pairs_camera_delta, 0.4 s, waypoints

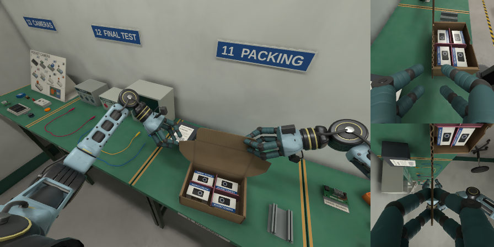R 206 65 492, -85 16 50, -30 63 -71, 0, tips 19 -6 131, 19 7 131, -19 6 131, -19 -7 131. L -43 64 597, 71 65 27, -30 63 -72, 24, tips 19 20 131, 19 -20 131, -19 -20 131, -19 20 131. Base. Camera 635, 0 -74 -67

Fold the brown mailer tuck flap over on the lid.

R: position x=-2 y=+5 z=-4 rotation rx=+9.0 ry=+1.7 rz=-2.0 thumb thumb_x=+0 thumb_y=+20 thumb_z=-12 index index_x=+0 index_y=-28 index_z=-19 middle middle_x=+0 middle_y=-31 middle_z=-21 ring ring_x=+0 ring_y=+27 ring_z=-18 | L: position x=+0 y=+0 z=+0 rotation rx=+0.0 ry=+0.1 rz=+0.1 grip=-1 thumb thumb_x=+0 thumb_y=-1 thumb_z=+0 index index_x=+0 index_y=+0 index_z=+0 middle middle_x=+0 middle_y=+0 middle_z=+0 ring ring_x=+0 ring_y=+0 ring_z=-1 | base forward=+0 left=+0 turn_left=+0.0
